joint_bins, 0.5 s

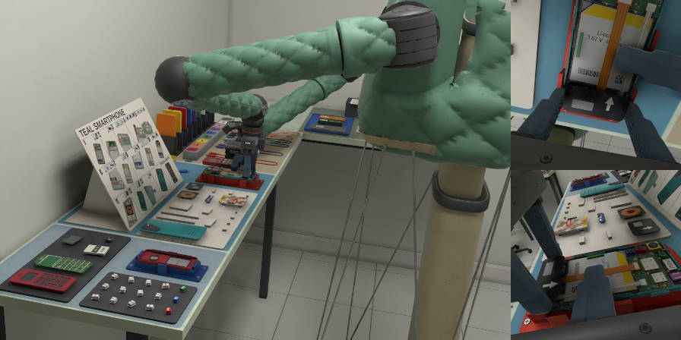R joints 38 60 -78 107 147 -37 73, 566 -167 45, -1 95 -30, 100 2 1, 0. L joints 76 12 -111 111 68 -73 105, 510 -147 51, 0 1 -100, 1 -100 -1, 69. Torso joints 830. Base. Camera 93 1714 723, 20 -92 -33, -97 -23 7

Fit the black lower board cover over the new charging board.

128 128 128 128 128 128 128 0 126 128 127 126 126 129 127 136 128 128 128 128
